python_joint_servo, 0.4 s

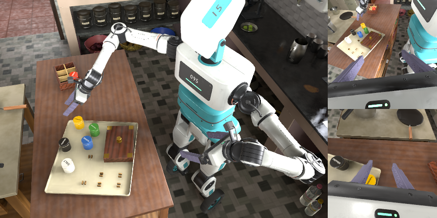R joints 93 63 -106 99 -132 64 80, 597 -441 111, 55 -33 -77, -50 -86 0, 66. L joints 42 79 -11 115 -45 89 -45, 340 234 337, 3 -76 -65, -100 -3 0, 128. Torso joints 394. Base. Camera 819 601 1164, -44 -52 -74, -79 62 3
right.servo_j([1.615, 1.108, -1.845, 1.729, -2.297, 1.125, 1.394])
right.gripper.move(0.066)
left.servo_j([0.734, 1.382, -0.196, 2.000, -0.780, 1.561, -0.791])
left.gripper.move(0.128)
torso.move(0.394)
base.move(0.000, 0.000, 0.000)

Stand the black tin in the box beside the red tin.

right.servo_j([1.609, 0.933, -1.831, 1.618, -2.203, 1.005, 1.202])
left.servo_j([0.738, 1.380, -0.196, 1.998, -0.780, 1.564, -0.789])
